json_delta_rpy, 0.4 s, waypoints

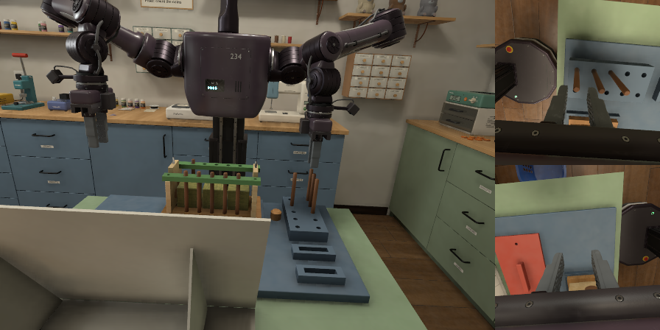R 460 -275 214, 0 0 -100, -100 0 0, 36. L 388 265 164, 0 0 -100, 100 -1 0, 26. Base. Camera 1146 89 409, -94 0 -33, -2 100 5

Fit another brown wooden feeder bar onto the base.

{"right": {"position": {"x": 0.1, "y": -0.2, "z": -0.1}, "rotation": {"roll": 0.0, "pitch": 0.0, "yaw": 0.1}}, "left": {"position": {"x": -1.9, "y": -1.9, "z": -21.8}}, "base": {"forward": 0.0, "left": 0.1, "turn_left": 0.0}}
